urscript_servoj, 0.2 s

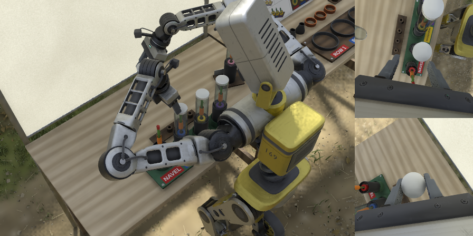R joints 115 1 -103 71 -59 54 -7, 492 158 267, 18 54 -83, 95 -32 0, 46. L joints 136 70 -101 130 -49 89 -27, 280 196 286, 0 -30 -95, -100 1 0, 64. Torso joints 416. Base. Camera -386 707 1261, 49 -39 -78, -65 -76 -3
servoj([2.0051, 0.0242, -1.7902, 1.2386, -1.0293, 0.9342, -0.1159]) # right
rq_move(149) # right
servoj([2.3711, 1.2209, -1.7696, 2.2607, -0.8597, 1.5523, -0.4785]) # left
rq_move(107) # left
set_torso([0.416])
set_base([0.000, 0.000, 0.0000])

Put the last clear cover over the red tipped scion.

servoj([2.0461, 0.0110, -1.7075, 1.2668, -0.9819, 1.0044, -0.1756]) # right
rq_move(154) # right
servoj([2.3312, 1.2992, -1.7741, 2.1477, -0.9138, 1.6572, -0.6328]) # left
rq_move(103) # left
set_base([0.000, 0.000, 0.0001])
